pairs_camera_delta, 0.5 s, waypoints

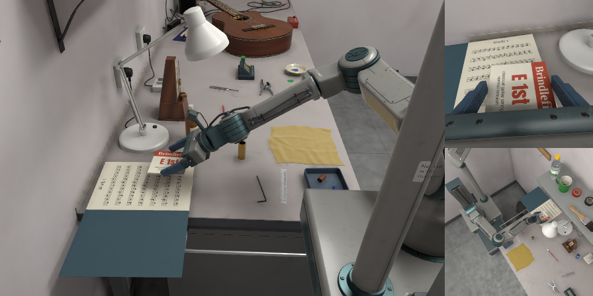R -153 34 1104, -83 40 39, 9 -59 80, 103. Camera 756, 1 -81 -59

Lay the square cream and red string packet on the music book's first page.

position x=-32 y=+18 z=+6 rotation rx=+0.0 ry=-4.5 rz=-3.3 grip=-3
